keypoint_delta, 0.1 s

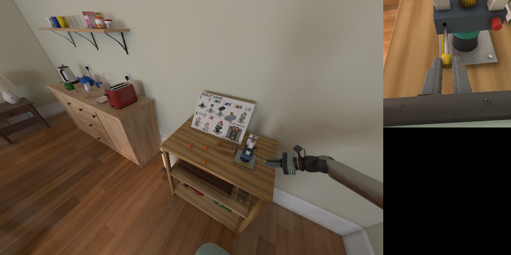R 418 593 429, -73 53 43, 51 1 86, 13. Base. Camera 1486, 0 63 78, 100 0 0

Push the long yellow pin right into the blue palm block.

R497499502506500511493500489 B500500500
